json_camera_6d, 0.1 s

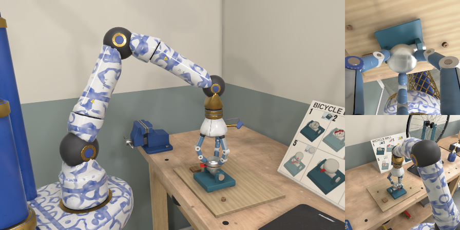R 143 149 1000, 4 96 28, -40 27 -88, 49, tips 0 -33 146, 28 16 146, -28 16 146. Base. Camera 527, -4 -96 -27
{"arm": {"position": [0.143, 0.149, 1.000], "rotation": [0.915, 0.078, -0.397, -0.402, 0.269, -0.875], "gripper": 0.049, "thumb": [0.000, -0.033, 0.146], "index": [0.028, 0.016, 0.146], "middle": [-0.028, 0.016, 0.146]}, "base": [0.000, 0.000, 0.000]}

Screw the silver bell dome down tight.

{"arm": {"position": [0.143, 0.151, 1.001], "rotation": [0.612, 0.194, -0.767, -0.790, 0.194, -0.581], "gripper": 0.035, "thumb": [0.000, -0.026, 0.144], "index": [0.017, 0.010, 0.143], "middle": [-0.018, 0.009, 0.143]}, "base": [0.000, 0.000, 0.000]}
